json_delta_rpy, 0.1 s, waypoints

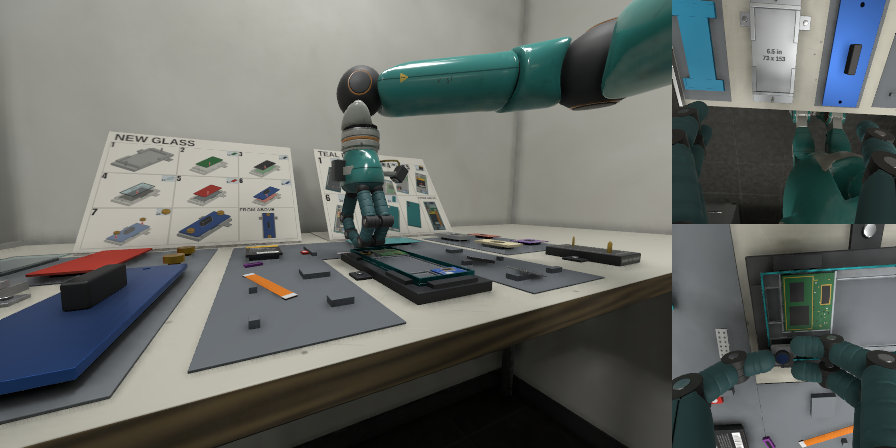R 496 -199 25, 0 -1 -100, -100 1 0, 12, tips 0 -16 130, 12 13 131, -12 13 131. L 367 217 214, 0 0 -100, 0 -100 0, 126, tips 0 75 145, 12 -74 147, -12 -74 147. Base. Camera 178 -33 89, 93 -36 -8, -36 -93 0

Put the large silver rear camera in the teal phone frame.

{"right": {"position": {"x": 0.1, "y": -0.1, "z": -6.6}, "rotation": {"roll": -0.1, "pitch": 0.0, "yaw": 0.3}, "grip": 0.00, "thumb": {"thumb_x": 0.0, "thumb_y": 1.9, "thumb_z": -1.0}, "index": {"index_x": 0.0, "index_y": -1.1, "index_z": -1.1}, "middle": {"middle_x": 0.0, "middle_y": -1.0, "middle_z": -1.1}}, "left": {"position": {"x": 0.1, "y": -0.3, "z": -0.1}}, "base": {"forward": 0.2, "left": 0.3, "turn_left": 0.0}}
